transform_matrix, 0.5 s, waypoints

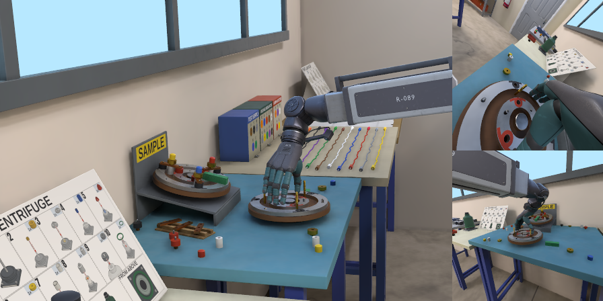R 537 -80 907, 4 0 -100, 19 98 0, 93, tips 15 -15 119, 21 108 116, 4 110 120, -13 110 117, -28 106 96. Base. Camera 249 1480 1369, 27 -94 -21, -96 -27 -4
matrix: -0.981 0.190 0.040 0.537 0.190 0.982 -0.004 -0.080 -0.040 0.003 -0.999 0.907; gripper: 0.093; thumb: 0.015 -0.015 0.119; index: 0.021 0.108 0.116; middle: 0.004 0.110 0.120; ring: -0.013 0.110 0.117; little: -0.028 0.106 0.096
base: 0.000 0.000 0.000

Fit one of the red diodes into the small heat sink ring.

matrix: -0.714 0.700 0.010 0.628 0.700 0.714 -0.015 0.009 -0.018 -0.004 -1.000 0.922; little: -0.028 0.106 0.095
